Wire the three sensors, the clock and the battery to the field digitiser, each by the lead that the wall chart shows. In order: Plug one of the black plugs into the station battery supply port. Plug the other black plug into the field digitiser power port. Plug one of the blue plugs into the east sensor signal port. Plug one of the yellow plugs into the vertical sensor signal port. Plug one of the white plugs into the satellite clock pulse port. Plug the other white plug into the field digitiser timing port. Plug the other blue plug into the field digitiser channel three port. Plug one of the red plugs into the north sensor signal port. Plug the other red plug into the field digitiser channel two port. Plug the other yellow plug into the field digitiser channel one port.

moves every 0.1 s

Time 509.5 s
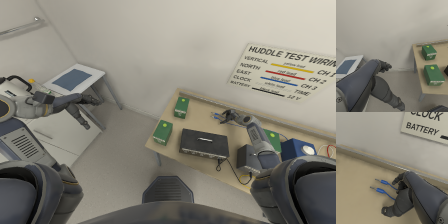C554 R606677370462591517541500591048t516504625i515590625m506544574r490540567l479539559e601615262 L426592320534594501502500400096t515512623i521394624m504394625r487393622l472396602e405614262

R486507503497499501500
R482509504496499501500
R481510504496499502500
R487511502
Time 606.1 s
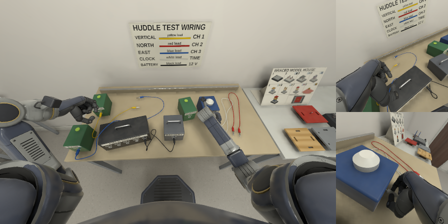C554 R576665360495595530599500517000t518536606i518556608m506545562r489543556l478542551e583623269 L427596321535594501502500400009t518470606i518436608m506457574r490460566l478461560e408617260

R499499508t503517491i504484489
R499499508t504517490i504483488
R499499508
hold
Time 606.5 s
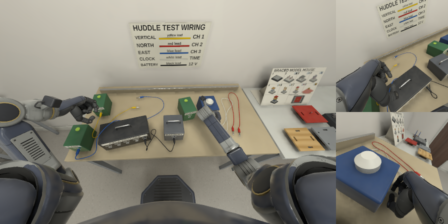C554 R576664362495595530599500516000t517536606i518556608m506545562r489543556l478542551e584623271 L427596321535594501502500400009t518470606i518436608m506457574r490460566l478461560e408617260

hold
hold
R500500499
R500500496
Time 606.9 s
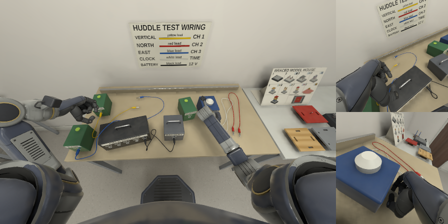C554 R576665362495595531599500517000t518536606i519556608m506545562r489543556l478542551e584623270 L427596321535594501502500400009t518470606i518436608m506457574r490460566l478461560e408617260

R500500496
Rt503515492i504484489
Rt502511495i503488492
Rt501507497i502492495
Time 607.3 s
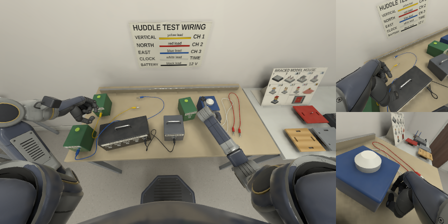C554 R576665361495595530599500517000t519536606i518556608m506545562r489543556l478542551e583623269 L427596321535594501502500400009t518470606i518436608m506457574r490460566l478461560e408617259

Rt500505498i501494496
Rt500502499i500498499
R500500500t500499500i500501500
Rt500498500i500502500
Rt500497501i499503500
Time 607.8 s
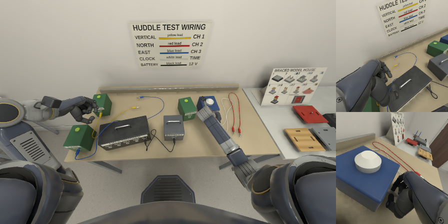C554 R576664361495595530599500517002t519534606i518558608m506545562r489543556l478542551e584623269 L427596321535594501502500400009t518470606i518436608m506457574r490460566l478461560e408617259

Rt500496501i499504500
R500499499t500496501
R500494499t500499500i500503500m500499503r500499502l500499501
R501487499t499500499m500498507r501496504l501497503e505497503
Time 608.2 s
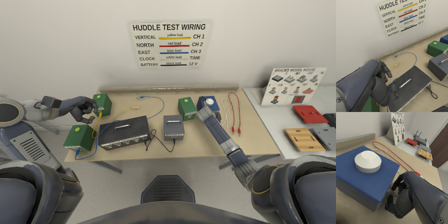C554 R575664361495595530599500517008t519530607i518562608m506545563r489543556l478542551e583623269 L427596321535594501502500400009t518470606i518436608m506457574r490460566l478461560e408617259

R501484498501500500500m500498508r500499505l501498506e506497502
R501482496m500499507r500499503l501499504
R501476492502500500500t499500500m500500505r500501505l500500502
R501469488503500501500l500500502
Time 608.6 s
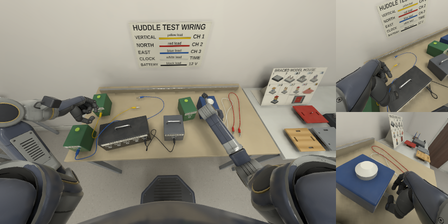C554 R576655359495595532599500517007t518531606i518563608m506543572r490541561l478540556e585623269 L427596321535594501502500400009t518470606i518436608m506457574r490460566l478461560e408617259

R501461484504500501500m500500502e503500492
R502455483505500501500r500500502e505499493
R502459484505500501500l500500502e504499496
R501466486504500500500e504499499
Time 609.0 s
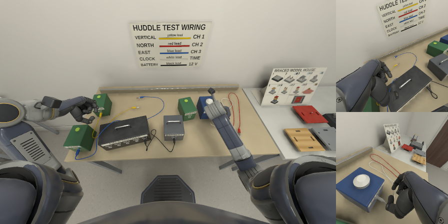C554 R576637353493592539599500517007t517531606i518563608m506543574r490541565l478540558e586623265 L427597321535594501502500400009t518470606i518436608m506457574r490460566l478461560e409617259

R501475490503500500500r500499501e504498502
R501484494
R500492497l501499501
hold
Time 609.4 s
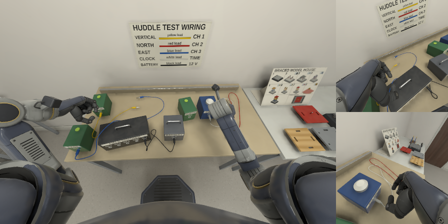C554 R576629350493591541599500517007t517531606i518563608m506543574r490540566l478540559e588622266 L427596321535594501502500400009t518470606i518436608m506457574r490460566l478461560e408617259

hold
R501500499501500500500
hold
hold
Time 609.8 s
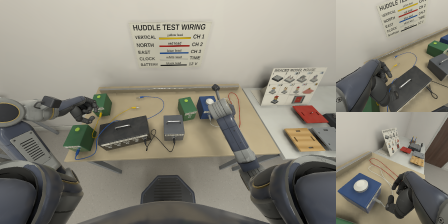C554 R576629350493591542599500517007t517531606i518563608m506543574r490540566l479539560e587622266 L427596321535594501502500400009t518470606i518436608m506457574r490460566l478461560e408617259

R502502498500496500500t500497500i499502499
R504504497500491500500
R507507496499485500500
R509510496499479500500i500501500e499504467
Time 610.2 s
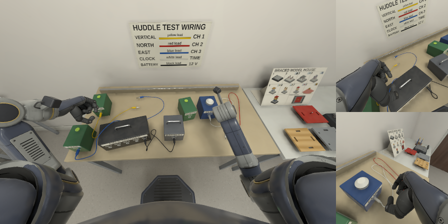C554 R578631349488591540595500530011t517528606i518565607m506543574r490540566l479539560e587624258 L427596321535594501502500400009t518470606i518436608m506457574r490460566l478461560e408617259

R510511495500475500500e500501463
R511512495500473500500e505497463
R511513495500471500500e514491468
R512513495500471500500e524484474
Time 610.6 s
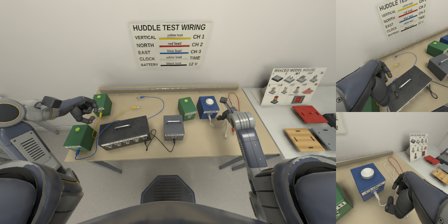C554 R582637348473591531575500566011t518528606i518565607m506543574r490540566l479539560e590623243 L427597321535594501502500400009t518470606i518436608m506457574r490460566l478461560e409617259

R512513495500471500500
R512514495499471500500
R512514495499471500500
R512513495500471500500
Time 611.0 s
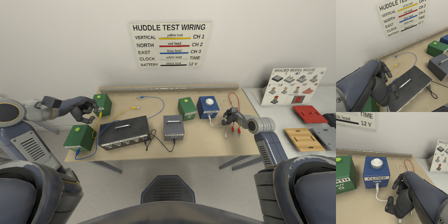C554 R586643345463592515539501592011t518528606i518565607m506543574r490540566l479539560e604612236 L427597321535594501502500400009t518470606i518436608m506457574r490460566l478461560e408617259

R512513495500471499500
R511513496500471499500
R511512496500471500500
R510512496501471500500
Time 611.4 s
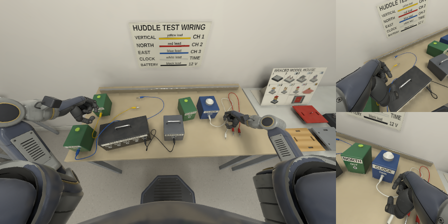C554 R591649343461592497496501600011t518528606i518565607m506543574r490540566l479539560e613603241 L427597321535594501502500400009t518470606i518436608m506457574r490460566l478461560e408617259

R509513496501471499500
R509513496501471499500
R510512496501471500500
R510512495500471500500
